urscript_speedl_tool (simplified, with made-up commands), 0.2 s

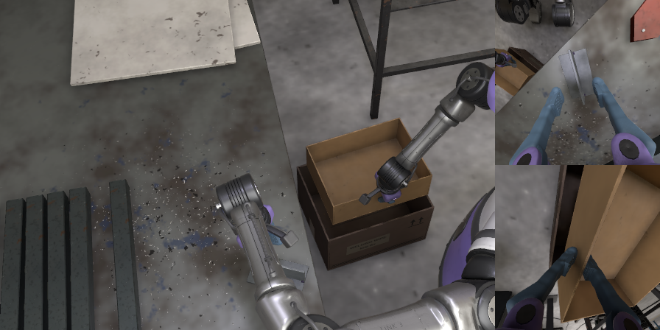R 246 1751 1034, -5 97 26, -29 -26 92, 4. L -64 1247 612, 20 98 -6, -31 0 -95, 50. Camera 2093, -7 83 55, 100 9 0

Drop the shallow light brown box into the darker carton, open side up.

right: speedl(in_tool([0.004, -0.032, 0.131, 0.00, 0.00, 0.00]), a=5)
right: rq_move(254)
left: speedl(in_tool([0.000, 0.000, 0.000, 0.00, 0.00, 0.00]), a=5)
left: rq_move(128)
